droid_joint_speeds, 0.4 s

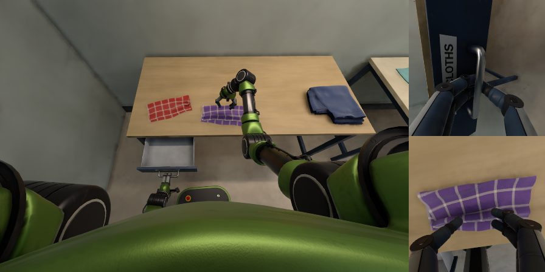R joints 3 28 73 40 -95 101, 642 -178 908, 0 -1 -100, -14 -99 1, 50, tips 0 -34 145, 12 33 147, -12 33 146. L joints -8 -43 101 -3 -39 7, 274 206 727, 85 -5 -52, -52 3 -85, 0, tips 0 6 144, 12 -1 144, -12 0 145. Torso joints 677. Base. Camera 94 -4 1661, 42 -3 -91, -8 -100 0

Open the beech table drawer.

[0.00, 0.00, 0.00, 0.00, 0.00, 0.00, 0.61, 0.000, 0.000, 0.000, 0.000, 0.000, 0.000, 0.000, 0.000, 0.000, 0.02, -0.05, 0.04, 0.03, -0.04, -0.04, 1.00, 0.000, 0.000, 0.000, 0.000, 0.000, 0.000, 0.000, 0.000, 0.000, 0.000, 0.000, 0.000, 0.000]
